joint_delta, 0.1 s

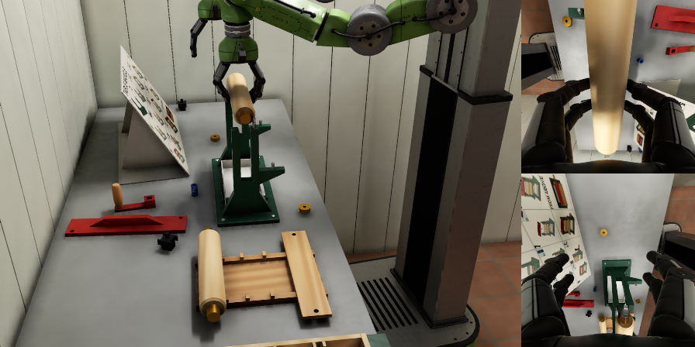R joints 12 -14 84 41 124 142 -60, 502 -284 295, 0 0 -100, -99 13 0, 112, tips 18 -64 147, 18 64 147, -18 64 147, -18 -64 147. L joints -25 -1 59 53 123 145 -39, 497 5 263, 0 0 -100, 99 -12 0, 43, tips 18 29 145, 18 -29 146, -18 -29 146, -18 29 146. Torso joints 838. Base. Camera 747 1269 763, -20 -85 -49, -97 24 -1

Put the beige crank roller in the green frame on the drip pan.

R500499501501500500500500t500500500i500500500m500500500r500500500 L500500479513515480515485t500470488i500543480m500542480r500458481 B500500500
